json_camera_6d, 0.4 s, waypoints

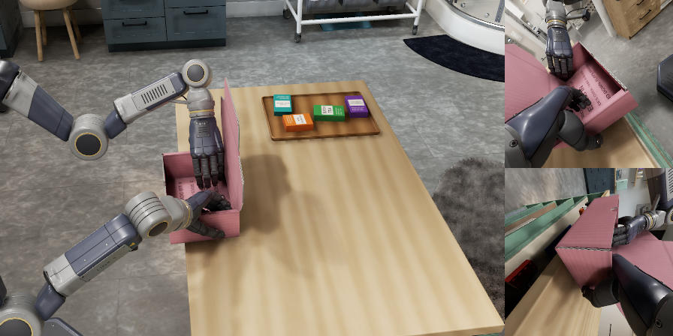R -69 135 1298, 69 53 50, -10 -61 78, 6, tips 17 41 122, 21 62 124, 4 63 124, -12 65 121, -27 68 109. L -121 12 1457, 4 77 64, -12 -63 76, 65, tips 16 -7 124, 21 -87 125, 5 -87 125, -12 -87 121, -26 -83 111. Base. Camera 1783, 1 -79 -61
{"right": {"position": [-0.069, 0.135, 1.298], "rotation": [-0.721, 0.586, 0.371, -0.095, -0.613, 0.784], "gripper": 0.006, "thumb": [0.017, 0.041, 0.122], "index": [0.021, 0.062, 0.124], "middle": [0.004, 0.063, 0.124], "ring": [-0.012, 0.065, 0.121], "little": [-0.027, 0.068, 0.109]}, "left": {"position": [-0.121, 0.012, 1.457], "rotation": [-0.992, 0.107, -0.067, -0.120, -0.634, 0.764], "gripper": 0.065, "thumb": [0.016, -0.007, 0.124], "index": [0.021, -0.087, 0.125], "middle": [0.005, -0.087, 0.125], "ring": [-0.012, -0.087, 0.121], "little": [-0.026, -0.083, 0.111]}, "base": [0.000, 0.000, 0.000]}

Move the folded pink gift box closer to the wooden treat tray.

{"right": {"position": [-0.069, 0.136, 1.298], "rotation": [-0.718, 0.588, 0.373, -0.095, -0.614, 0.784], "gripper": 0.000, "thumb": [0.018, 0.055, 0.117], "index": [0.021, 0.055, 0.123], "middle": [0.004, 0.060, 0.124], "ring": [-0.012, 0.060, 0.121], "little": [-0.027, 0.063, 0.109]}, "left": {"position": [-0.122, 0.010, 1.460], "rotation": [-0.983, 0.183, -0.030, -0.140, -0.626, 0.767], "gripper": 0.052, "thumb": [0.015, -0.014, 0.124], "index": [0.021, -0.080, 0.125], "middle": [0.004, -0.081, 0.125], "ring": [-0.012, -0.081, 0.121], "little": [-0.027, -0.087, 0.110]}, "base": [0.000, 0.000, -0.001]}
